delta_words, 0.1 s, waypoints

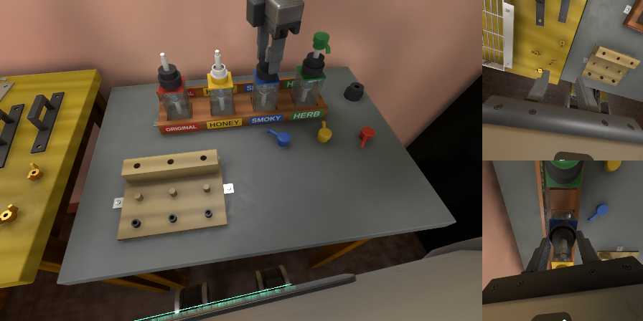R 56 263 429, 0 100 0, 37 0 -93, 45. L -356 139 173, 0 100 0, 97 0 22, 45. Base. Head -11 56. Camera 1211, 0 83 56, 100 0 0

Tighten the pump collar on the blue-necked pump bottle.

R right 0 cw 1 open 4 L left 1 up 1 ccw 1 B499500500
